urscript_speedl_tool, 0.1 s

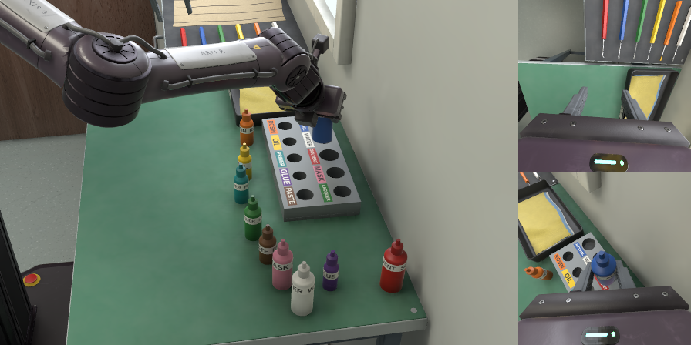R 116 685 1046, 31 73 61, 92 -6 -39, 37. L -201 659 1444, 20 98 2, 97 -21 13, 60. Base. Camera 1610, 0 62 79, 100 1 0

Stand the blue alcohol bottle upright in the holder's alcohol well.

speedl(in_tool([0.075, -0.044, 0.087, -0.01, 0.22, 0.17]), a=5) # right
rq_move(181) # right
speedl(in_tool([0.003, 0.000, 0.002, 0.00, 0.00, 0.00]), a=5) # left
rq_move(116) # left
set_base([0.000, 0.000, 0.00])
